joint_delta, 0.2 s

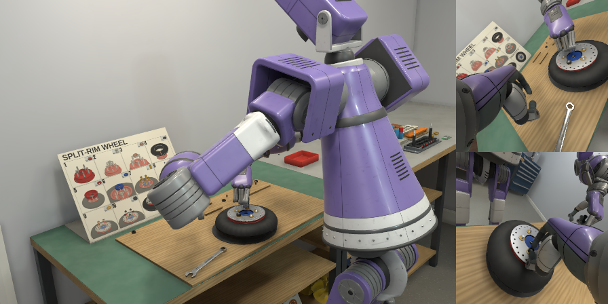R joints 63 25 -71 74 101 -78 -91, 377 -19 68, -8 10 -99, -62 78 13, 3, tips 17 34 106, 18 59 108, 6 44 72, -10 40 64. L joints 25 66 -40 129 39 -52 27, 357 196 122, 0 0 -100, -86 51 0, 9, tips 17 -30 106, 18 -64 108, 6 -43 74, -10 -40 66. Torso joints 516. Base. Camera -591 967 709, 69 -65 -31, -70 -71 -5

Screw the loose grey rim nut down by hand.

R446581525624446663749497t501504498i501496498m500500497r500500497 L500500500501500499501501t500500500i501500500m500500500r500500500 B500500500
